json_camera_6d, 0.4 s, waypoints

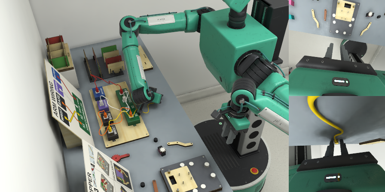R 71 0 1679, 41 0 91, -87 -29 40, 21. L 295 147 1131, -7 76 64, -30 -63 71, 25. Base. Camera 1143, -6 -74 -67
{"right": {"position": [0.071, 0.000, 1.679], "rotation": [-0.261, 0.958, 0.117, -0.872, -0.287, 0.397], "gripper": 0.021}, "left": {"position": [0.295, 0.147, 1.131], "rotation": [-0.949, 0.143, -0.279, -0.305, -0.631, 0.713], "gripper": 0.025}, "base": [0.000, 0.000, 0.000]}

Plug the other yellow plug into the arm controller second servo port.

{"right": {"position": [0.072, 0.002, 1.681], "rotation": [-0.260, 0.959, 0.111, -0.872, -0.282, 0.400], "gripper": 0.000}, "left": {"position": [0.295, 0.147, 1.131], "rotation": [-0.949, 0.143, -0.279, -0.305, -0.631, 0.714], "gripper": 0.025}, "base": [0.000, 0.000, 0.000]}
